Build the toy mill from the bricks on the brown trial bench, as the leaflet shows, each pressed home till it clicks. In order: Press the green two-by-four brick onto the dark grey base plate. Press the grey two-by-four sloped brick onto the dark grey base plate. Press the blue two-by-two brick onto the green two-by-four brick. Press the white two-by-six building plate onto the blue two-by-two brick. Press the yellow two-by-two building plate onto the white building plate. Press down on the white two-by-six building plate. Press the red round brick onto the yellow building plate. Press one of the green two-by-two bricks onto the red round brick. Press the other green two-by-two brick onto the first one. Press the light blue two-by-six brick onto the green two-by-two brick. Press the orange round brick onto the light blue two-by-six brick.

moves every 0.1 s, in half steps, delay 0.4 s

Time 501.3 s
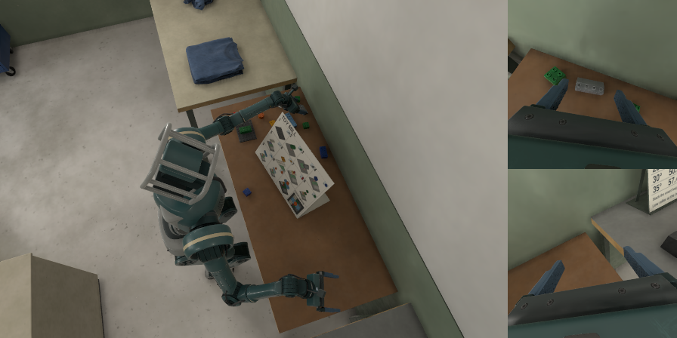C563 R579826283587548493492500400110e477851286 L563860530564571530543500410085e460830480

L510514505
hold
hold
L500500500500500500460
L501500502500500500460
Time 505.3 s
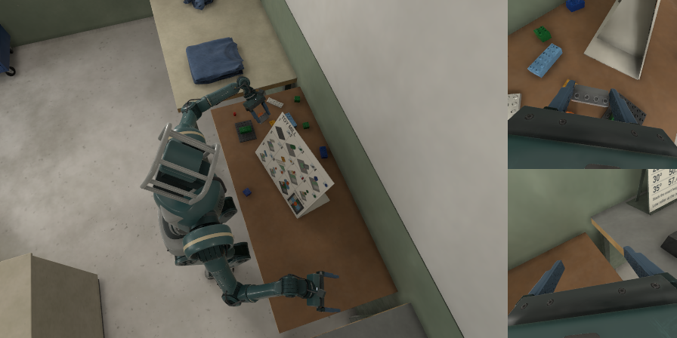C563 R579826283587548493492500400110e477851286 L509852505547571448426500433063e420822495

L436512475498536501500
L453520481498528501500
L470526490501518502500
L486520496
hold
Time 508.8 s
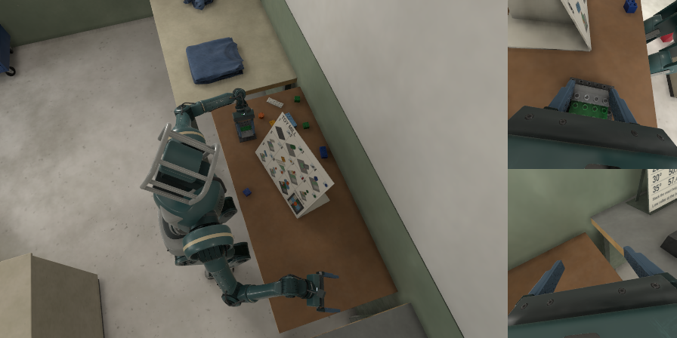C563 R579826283587548493492500400110e477851286 L488865488518570431404499473063e410825493

L498532501503500497500
L500526500503500495500
L500524500503500503500
L500524500500500508500
L498524501502498508500
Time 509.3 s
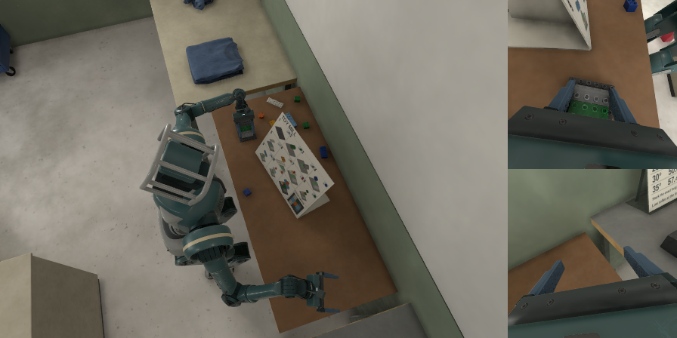C563 R579826283587548494492500400110e477851286 L488867488519570431404500474063e411825492

L498520501503498503500
L499512498
L499502498
L499500498
L499500498502500501500
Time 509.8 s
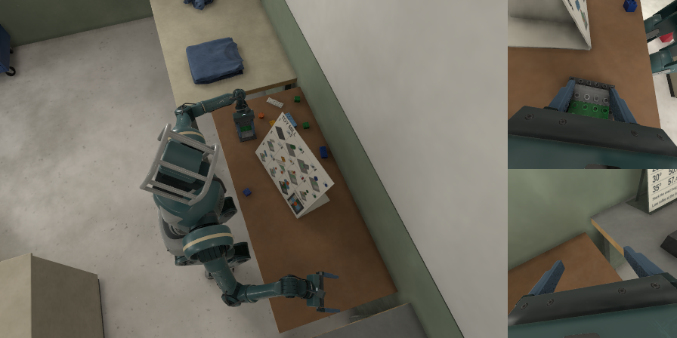C563 R579826283587548494492500400110e477851286 L488867488519570431403500474063e411825492

hold
L500500500
L500500500500500500511
L500498500
L500496500
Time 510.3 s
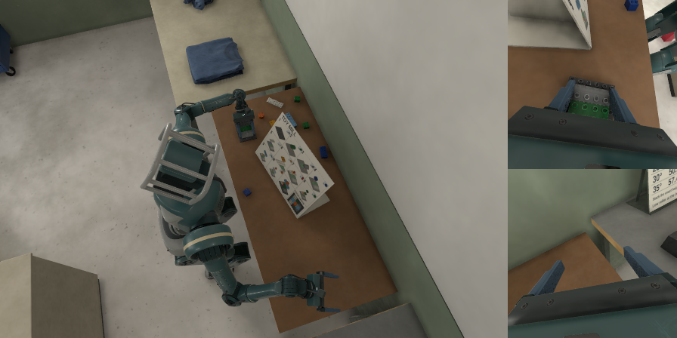C563 R579826283587548493492500400110e477851286 L488867488519571432404500473063e410825493

hold
hold
hold
hold
hold
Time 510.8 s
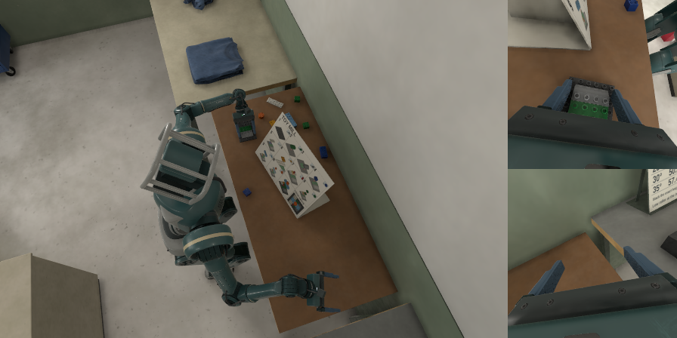C563 R579826283587548493492500400110e477851286 L488866488519571432404500473074e410825493

L500474500e498498501
L498450494500504500497
L494442466502514499500
L489450434504526499497
L486462410506534500500e499480511
L483474401506538500497e508478514
L485482400504540501500e519492509
L489484399504540499500e534508502
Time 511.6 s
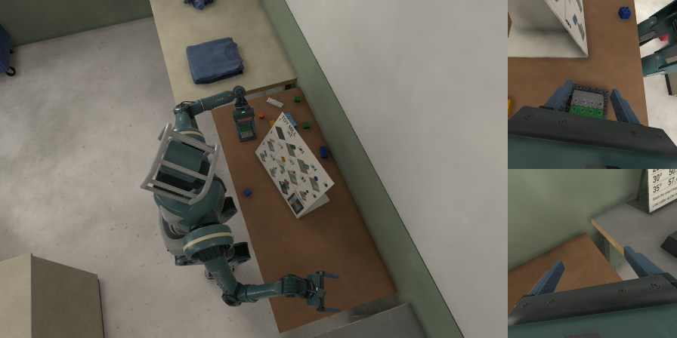C563 R579826283587548493492500400110e477851286 L487858486516571432403500477071e410823494

L494486402504540499500e547508503
L499490404506540498495e559510501
L506494408506538498500e574514497
L511496409506538498500e584510494
L518500411503540497500e595506489
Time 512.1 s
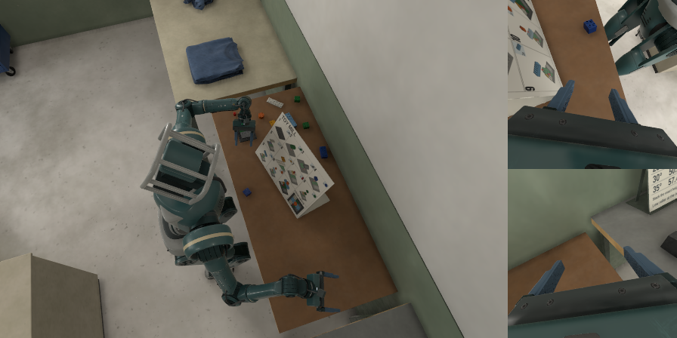C563 R579826283587548493492500400110e477851286 L484851461494575434401501510065e413820496

L525504414503540497496e603508480
L529508416503538497500e609502474
L532510418505538496500e610492470
L531512420505538496500e608486462
L527516423505536496500e597492453
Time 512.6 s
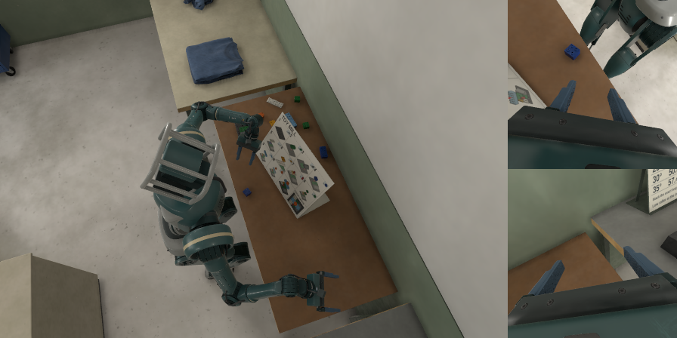C563 R579826283587548493492500400110e477851286 L486850437473578444411501545060e433822495

L514524442503524497500e561504459
L499530461501514498500e526512474
L493524483
L496510495
L500502500
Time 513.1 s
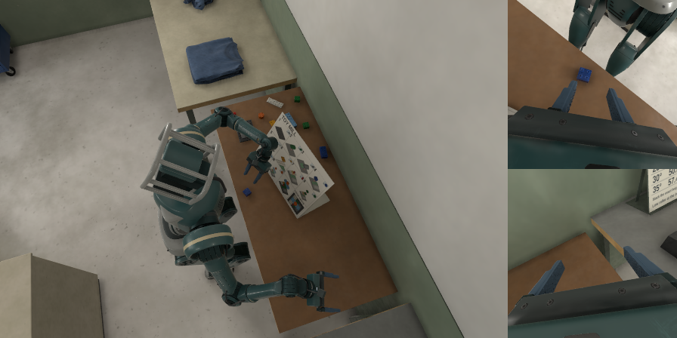C563 R579826283587548493492500400110e477851286 L494853415458581460431500573056e461821485

hold
hold
L494514493
L487528485
L482538480
L480540483
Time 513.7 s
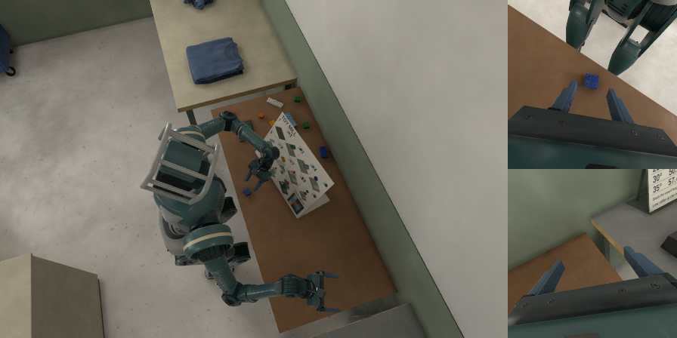C563 R579826283587548493492500400110e477851286 L494857410456582463436500577056e464823482

L483538486
L486530489
L493516492
L497506497
hold
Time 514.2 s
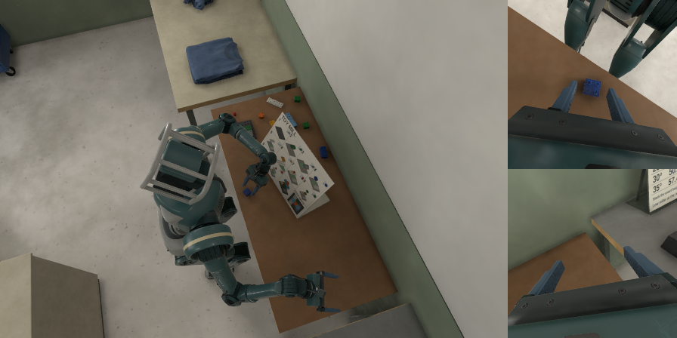C563 R579826283587548493492500400110e477851286 L490865406456582463436500577056e463826481

L501500502500498500460
L500500500500498500460
L500500500500500500460
L500500500500500500460
L500500500500500500467
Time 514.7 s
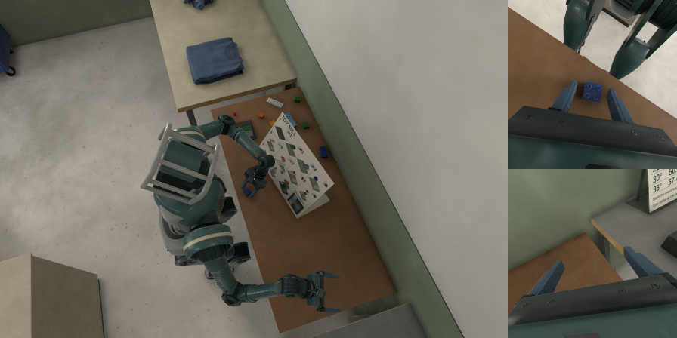C563 R579826283587548493492500400110e477851286 L489868405456582463436500577055e461828480

hold
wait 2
L501476502
L499452511500498500500
L498446542500488500500
L495454574500476500500
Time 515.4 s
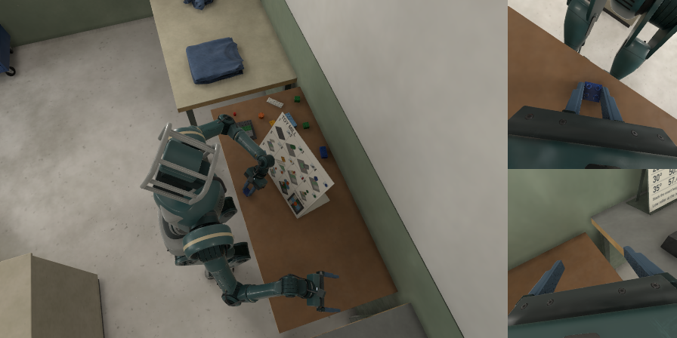C563 R579826283587548493492500400110e477851286 L489868405457582463435500576030e461828480

L492466598498470501500
L491474605498466501500
L492480609501466502500
L492482609501466502500
L493484611501466502500
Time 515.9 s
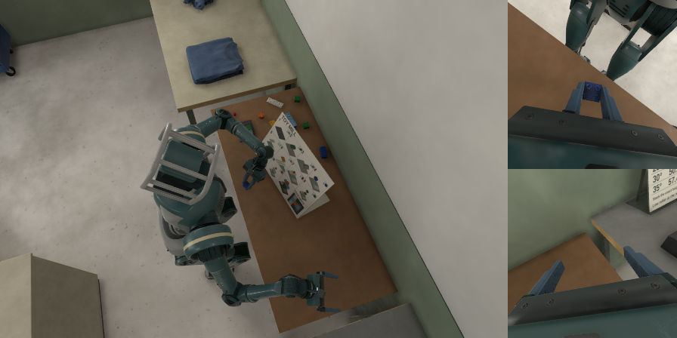C563 R579826283587548493492500400110e477851286 L488858413460582460429500570030e456823487

L493486611500466500500
L494490612500466500500
L494494612500466500500
L494498612501466502500
L494502612500464500500
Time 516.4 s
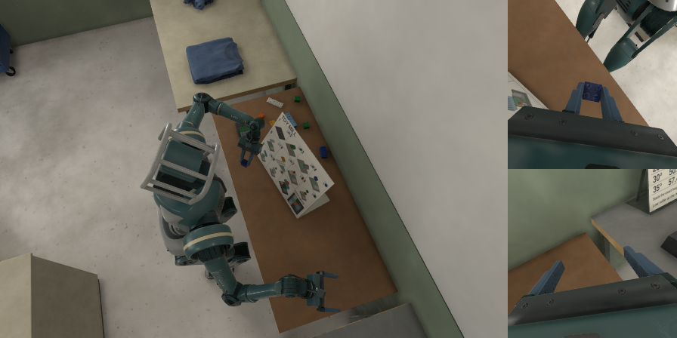C563 R579826283587548493492500400110e477851286 L486853441474582449411500546030e432810501

L494506612502464499500
L494508614502466499500
L496510614500466500500
L496512614500466500500
L494514612501466502500
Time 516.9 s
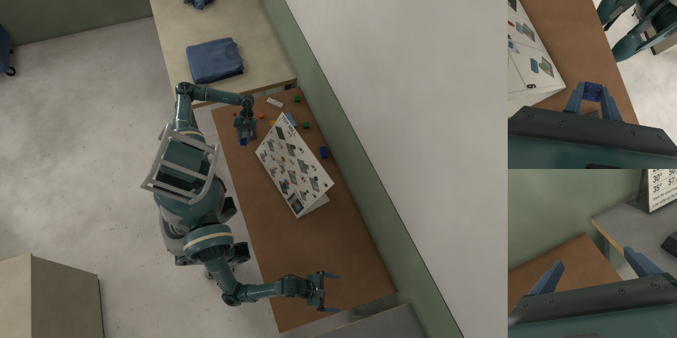C563 R579826283587548493492500400110e477851286 L484851471491582443401500516030e415796504

L495516602501468502500
L497524574500476500500
L498530544502486499500
L499524519
hold
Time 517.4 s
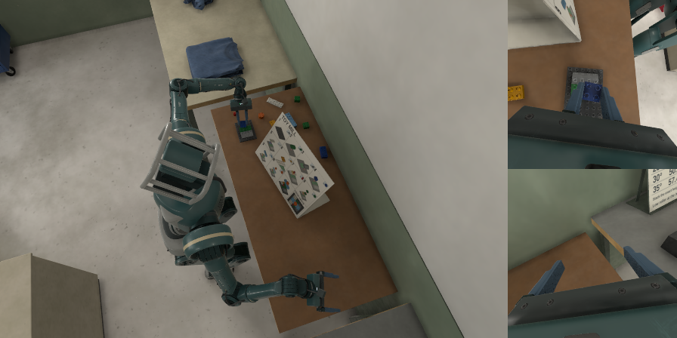C563 R579826283587548493492500400110e477851286 L482854501509582443401500485030e410791504

hold
hold
hold
L505500482
L509502466
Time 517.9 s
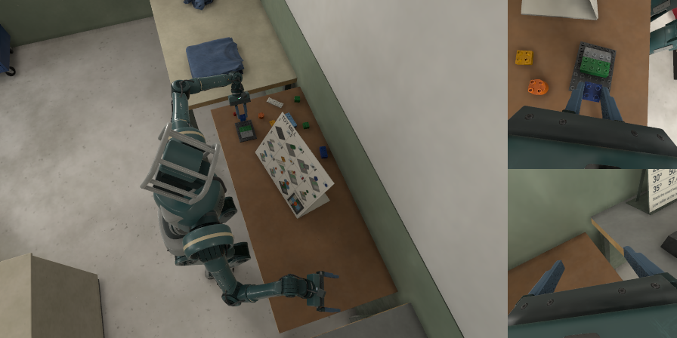C563 R579826283587548493492500400110e477851286 L481859512515582445404500473030e411793504

L509514468
L506526479
L502528487
L502524491
L501514496
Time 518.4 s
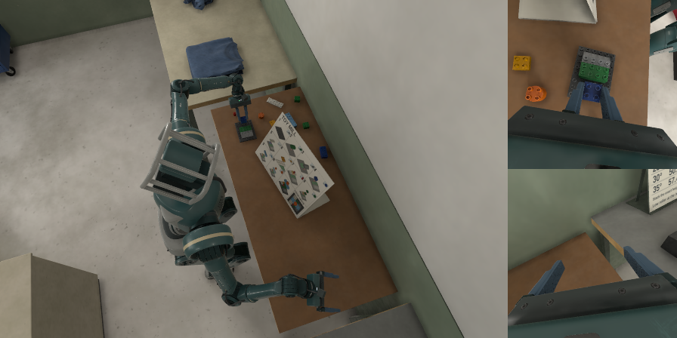C563 R579826283587548493492500400110e477851286 L482859508515582445404500473030e411793504

hold
hold
hold
hold
L500502500
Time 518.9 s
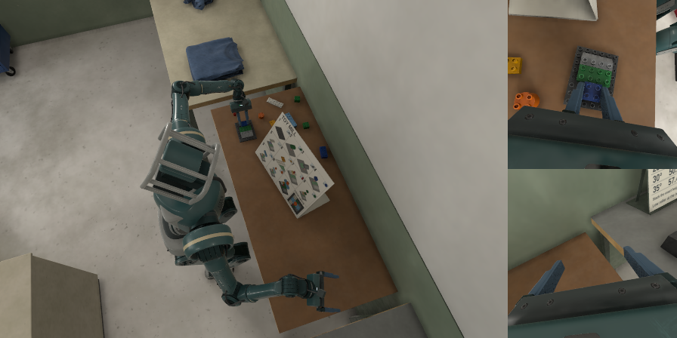C563 R579826283587548493492500400110e477851286 L483865505515582445404500473030e411795504

L500506500
L500510500
L500512500
L500514500
L500518500
L500520500
L501520502
L501522502
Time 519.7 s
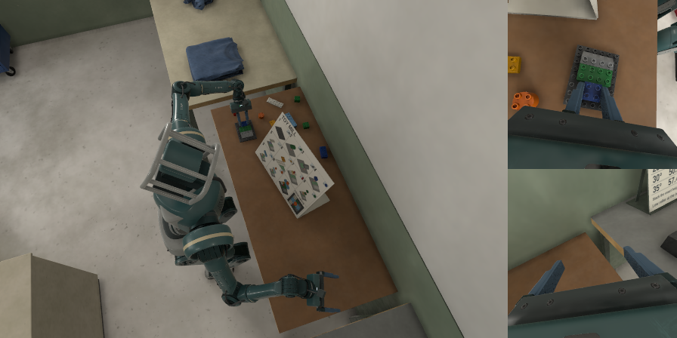C563 R579826283587548493492500400110e477851286 L483866505516582445404500473030e412795504

L500520500
L500512500
L500506500
L500504500
hold
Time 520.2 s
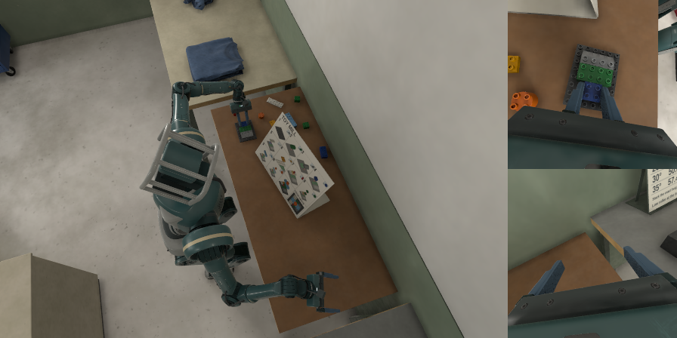C563 R579826283587548494492500400110e477851286 L483866505516582445404500473030e412796504

hold
L500502500500500500511
L500500500
hold
hold
hold
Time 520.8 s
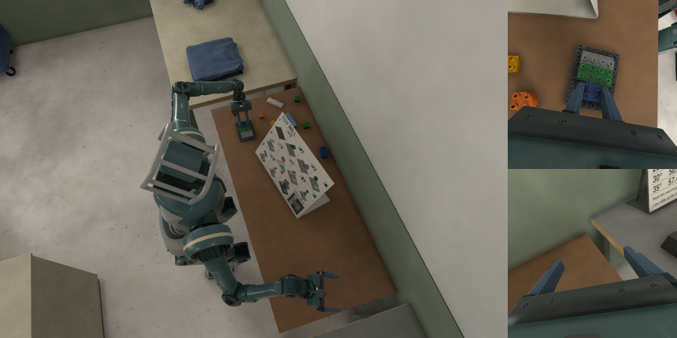C563 R579826283587548493492500400110e477851286 L483866505515582445404500473030e412796504

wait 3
L501474502500498500503
L503452503500496500508
L512448507500482500500
L522462510498470499503
L527476515498462499500
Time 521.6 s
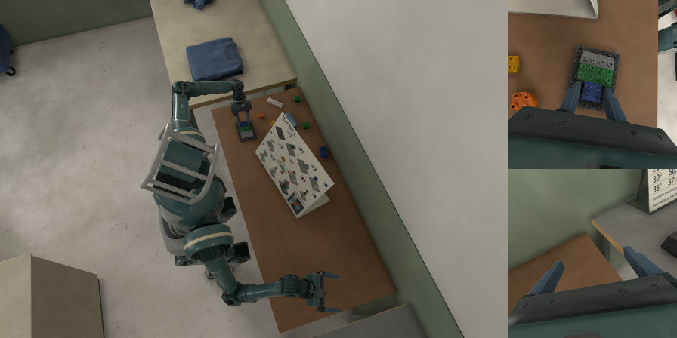C563 R579826283587548493492500400110e477851286 L483866505515582445404500473041e412795504

L528486517498460499506
L528494517498460499500
L528496517497460497505
L528498517497460497500
L527496519499460498505
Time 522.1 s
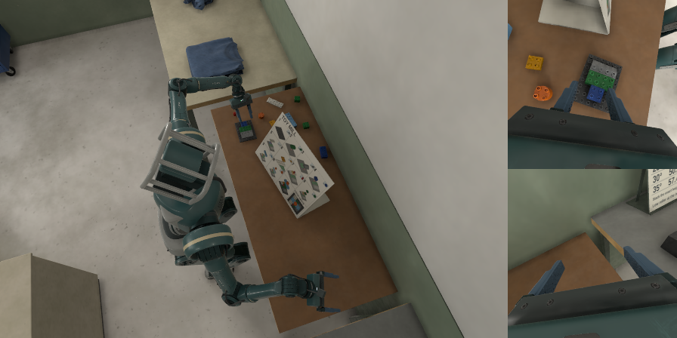C563 R579826283587548493492500400110e477851286 L487856507526581448410501456052e408790504

L526498517499460498500
L527496519499460498504
L526498517498460499500
L525498520498460499504
L525500520499460496500
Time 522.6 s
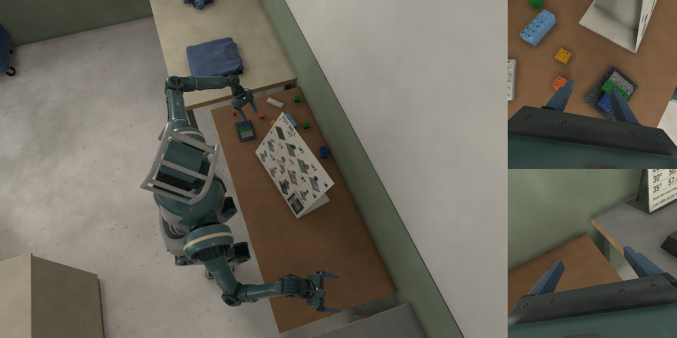C563 R579826283587548493492500400110e477851286 L494855512545580459432501427068e406786504

L525498520499460496505
L525498520499460498500
L525498520499460498504
L525500520499460498500
L523502520499460498504
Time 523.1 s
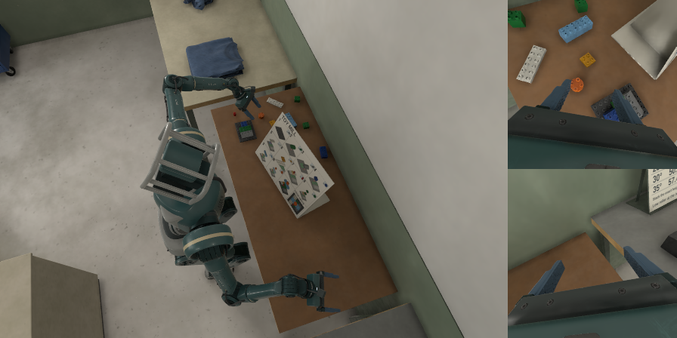C563 R579826283587548493492500400110e477851286 L501854517558578477462501407076e404783503

L523502522499460498500
L521502523499460498504
L521500523501458498500
L521502521501458498504
L521502521501458498500
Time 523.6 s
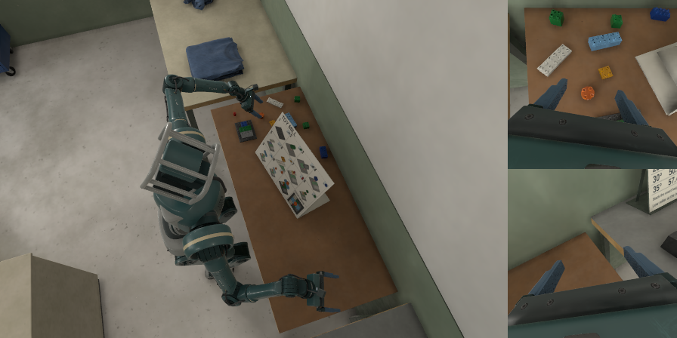C563 R579826283587548493492500400110e477851286 L507854522565576499497501400089e405784503

L519502523501458498503
L519500523503458495500
L519500523503460495503e532534501
L519502522501460498500e534532501
L519502522501460498500e537540497
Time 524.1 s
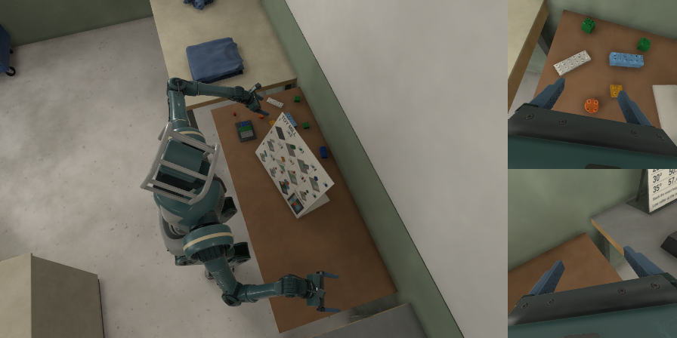C563 R579826283587548493492500400110e477851286 L513854528562575522532501405097e408790504

L518504520501460498500e540546494
L517506522501460498504e546546493
L519508523501460498500
L518512524501462498503
L518518524502472499500
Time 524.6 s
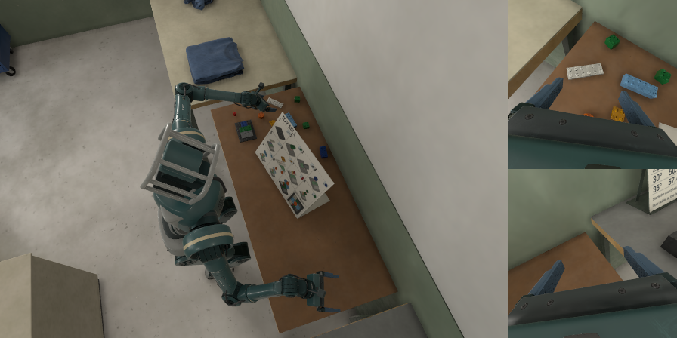C563 R579826283587548493492500400110e477851286 L518854533553573544564501423103e416799504

L515522523502482499500
L510516514
hold
L500500500500500500500
hold
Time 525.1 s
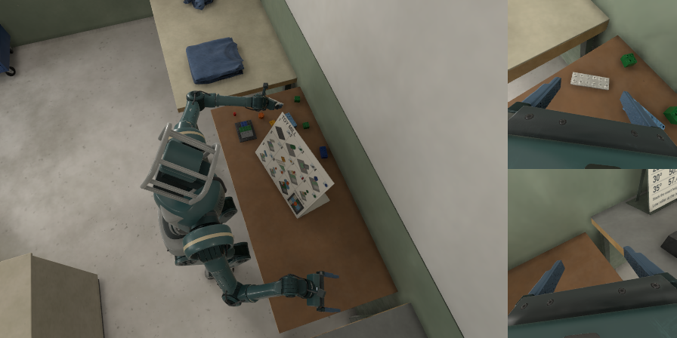C563 R579826283587548493492500400110e477851286 L523857539537571560585500448110e428810501

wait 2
L505512509
L510524520502500499500
L514536527
L514536527
L513532523
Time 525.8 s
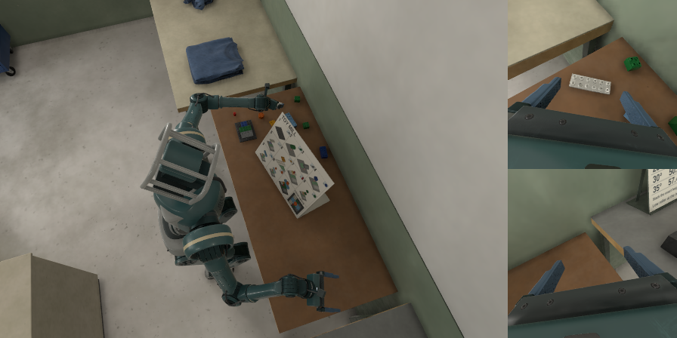C563 R579826283587548493492500400110e477851286 L524859541534571562587500451110e430812500

L509526518
L505516509
hold
L500500500
L500500500500500500460
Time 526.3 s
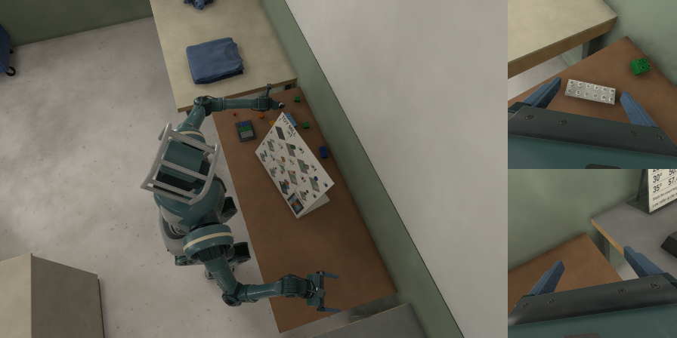C563 R579826283587548493492500400110e477851286 L527867547535570562587500451110e435816498

L500500500500500500460
L500500500500500500460
L500500500500500500460
L500500500500500500490
L500500500500500500490
L500500500500500500490
